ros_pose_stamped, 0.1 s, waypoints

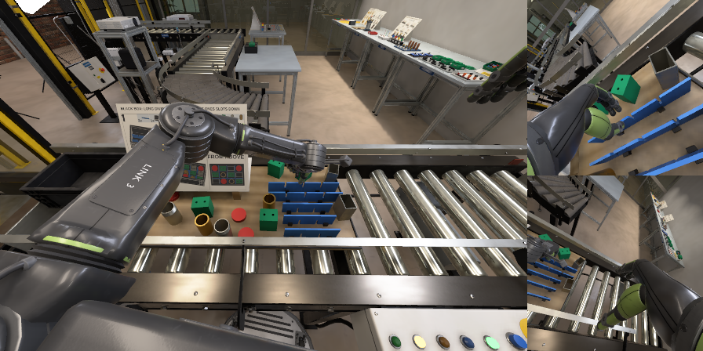R 404 -295 435, 0 0 -100, 100 0 0, 96, tips 15 -12 123, 21 106 124, 4 106 125, -13 107 122, -28 104 102. L 565 -46 70, 1 2 -100, -99 -15 -1, 17, tips 15 -30 124, 23 -63 125, 6 -62 125, -10 -40 67, -21 -39 60. Base. Head 10 47. Camera 102 11 561, 67 12 -73, 17 -98 0
right_pose: {position: {x: 0.4036, y: -0.2951, z: 0.4353}, orientation: {x: -0.707, y: -0.707, z: 0.000, w: 0.001}}
right_gripper: {position: 0.0960}
right_thumb: {thumb_x: 0.0149, thumb_y: -0.0120, thumb_z: 0.1231}
right_index: {index_x: 0.0211, index_y: 0.1056, index_z: 0.1242}
right_middle: {middle_x: 0.0039, middle_y: 0.1063, middle_z: 0.1253}
right_ring: {ring_x: -0.0125, ring_y: 0.1067, ring_z: 0.1216}
right_little: {little_x: -0.0281, little_y: 0.1044, little_z: 0.1022}
left_pose: {position: {x: 0.5649, y: -0.0455, z: 0.0699}, orientation: {x: -0.759, y: 0.651, z: 0.001, w: 0.011}}
left_gripper: {position: 0.0170}
left_thumb: {thumb_x: 0.0151, thumb_y: -0.0305, thumb_z: 0.1245}
left_index: {index_x: 0.0233, index_y: -0.0625, index_z: 0.1250}
left_middle: {middle_x: 0.0060, middle_y: -0.0624, middle_z: 0.1254}
left_ring: {ring_x: -0.0098, ring_y: -0.0401, ring_z: 0.0666}
left_little: {little_x: -0.0212, little_y: -0.0389, little_z: 0.0597}
base: {forward: 0.0000, left: 0.0000, turn_left: 0.000}
head: {pan: 0.175, tilt: 0.819}

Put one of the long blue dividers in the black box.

right_pose: {position: {x: 0.4037, y: -0.2956, z: 0.4353}, orientation: {x: -0.707, y: -0.707, z: 0.000, w: 0.000}}
left_pose: {position: {x: 0.5636, y: -0.0453, z: 0.0518}, orientation: {x: -0.759, y: 0.651, z: 0.002, w: 0.010}}
left_gripper: {position: 0.0167}
left_thumb: {thumb_x: 0.0151, thumb_y: -0.0306, thumb_z: 0.1245}
left_index: {index_x: 0.0239, index_y: -0.0630, index_z: 0.1248}
left_middle: {middle_x: 0.0060, middle_y: -0.0617, middle_z: 0.1250}
left_ring: {ring_x: -0.0099, ring_y: -0.0403, ring_z: 0.0661}
left_little: {little_x: -0.0216, little_y: -0.0394, little_z: 0.0600}
base: {forward: -0.0001, left: 0.0001, turn_left: 0.000}
head: {pan: 0.172, tilt: 0.819}
